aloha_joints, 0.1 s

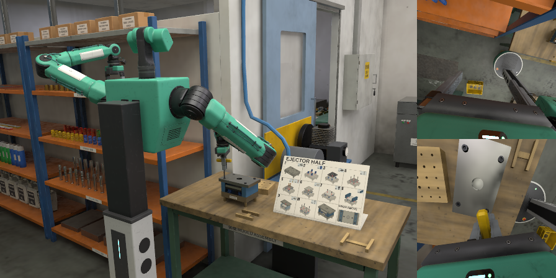R joints 44 27 -64 105 -130 102 135, 502 -93 198, 1 -4 -100, -94 -34 0, 15. L joints 42 122 -18 120 125 -100 17, 301 504 642, 0 0 -100, 0 -100 0, 110. Torso joints 867. Base. Camera -1069 -1122 773, 79 57 -22, 58 -82 -4
[0.725, 2.137, -0.315, 2.100, 2.183, -1.744, 0.291, 1.00, 0.768, 0.463, -1.115, 1.839, -2.275, 1.787, 2.364, 0.14, 0.867, 0.000, 0.000, 0.000]

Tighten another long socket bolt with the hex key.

[0.724, 2.137, -0.312, 2.099, 2.185, -1.745, 0.291, 1.00, 0.728, 0.443, -1.061, 1.836, -2.302, 1.827, 2.631, 0.00, 0.867, 0.000, 0.000, 0.000]
